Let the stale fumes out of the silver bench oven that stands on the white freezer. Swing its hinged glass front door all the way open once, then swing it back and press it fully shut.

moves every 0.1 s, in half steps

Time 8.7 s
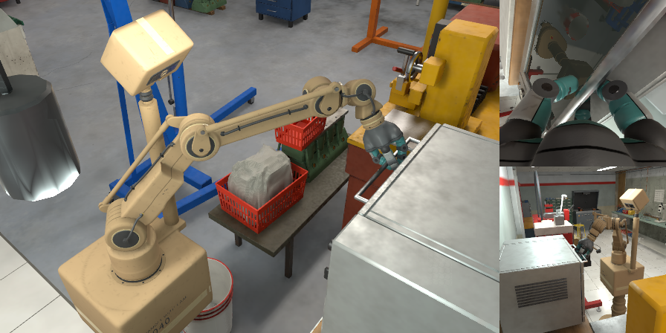C539 R591682480548580463561439449012t500483619i514508620m486508620e457656479

R498506496t500507496i491495495m509495495
Rt500501500i500500501m500500501
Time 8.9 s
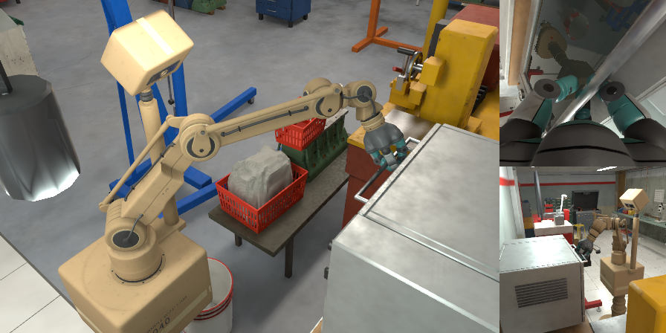C539 R591683479548580463561439449010t500484619i513508621m486508622e457656479

R497502499t500501500i498499499m502499499
Rt500505497i493496495m507496495
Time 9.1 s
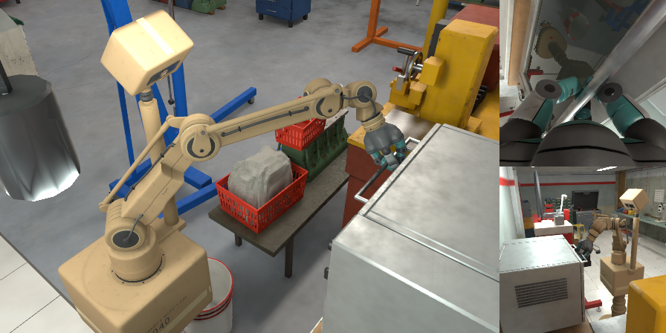C539 R591683479548580463561439449008t500485618i512507620m488507621e457656479

Rt500498501i503502502m498501502
R494500501t500499501i501501501m499501501
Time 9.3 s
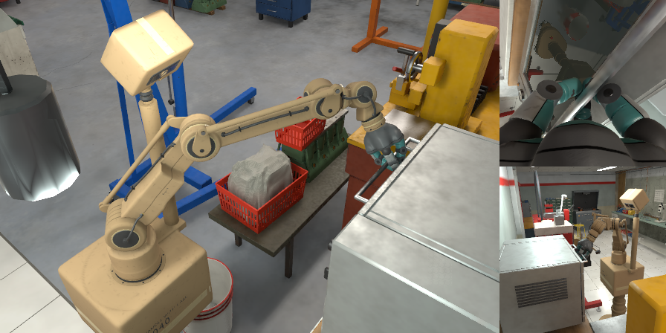C539 R591683479548580463561439449002t500487617i510505619m490506619e457656479

R490500503499500498500t500503498i496498497m505497496
R486500508495500496500t500509494i488493490m514492489
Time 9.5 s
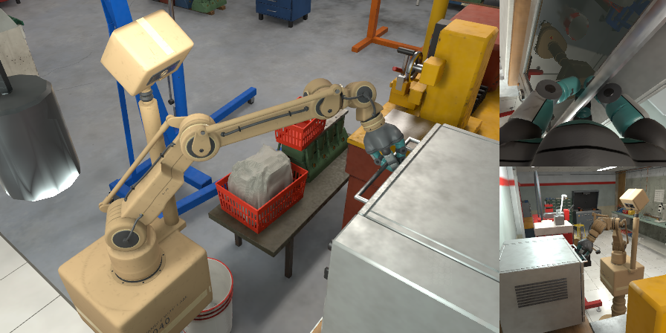C539 R591683479548579462561439449005t500486618i511506620m489506621e456656479

R477502517492502493500t500497502i503502502m498501501
R467504527487504489500i505503504m494504504
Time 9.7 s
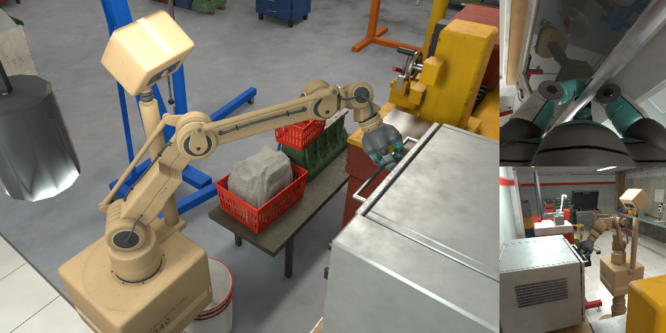C539 R589683480550577460560436451000t500489616i509505619m492505619e454654479

R454506538483504484500m493504504
R444510544478504480500m494503503
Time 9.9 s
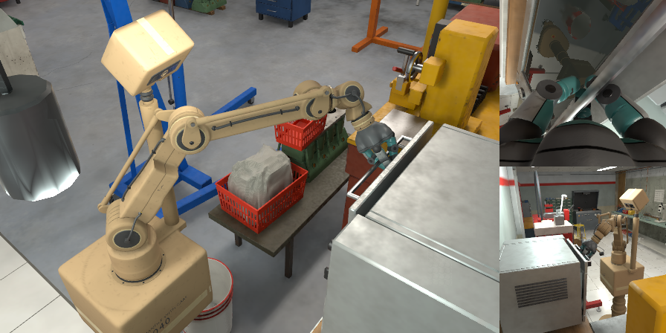C539 R586684483553572455556431454010t500484619i514508622m487507622e449650480

R436516550476506476500
R430522556472506474500
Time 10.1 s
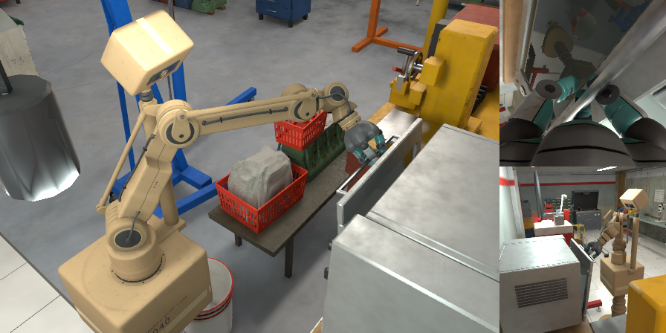C539 R580685488558563448549422460014t500483620i515509623m485509623e442646482

R427530559472506472500
R426536560472508472500
